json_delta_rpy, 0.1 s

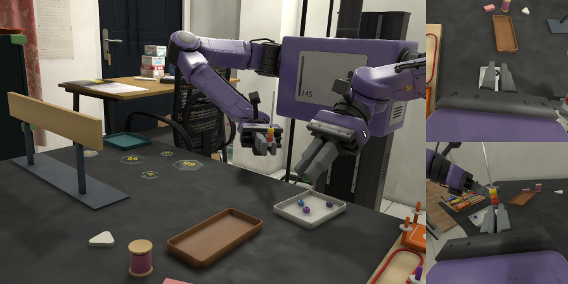R 458 45 86, 68 73 0, 73 -68 0, 9. L 528 180 90, 74 -14 -66, -19 -98 0, 13. Camera 1087 475 320, -70 -66 -29, -70 72 4

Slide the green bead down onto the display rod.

{"right": {"grip": 0.00}, "left": {"position": {"x": -9.8, "y": -11.8, "z": 18.2}, "rotation": {"roll": 0.1, "pitch": 0.2, "yaw": -3.1}, "grip": 0.08}}
